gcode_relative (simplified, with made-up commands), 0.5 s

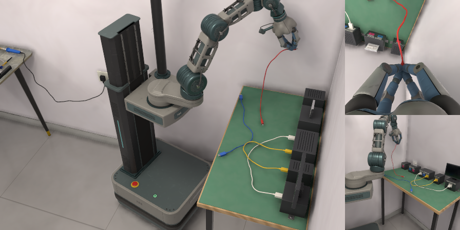R 544 396 342, 37 24 -90, 15 94 32, 1, tips 0 -11 159, 12 0 160, 0 9 157, -8 0 158. Camera 1088 -1202 1401, -47 58 -67, 81 59 -6

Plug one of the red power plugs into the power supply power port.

G91 G1 X27.7 Y9.7 Z-117.1 A0.4 B-0.4 C-10.3 S0.0
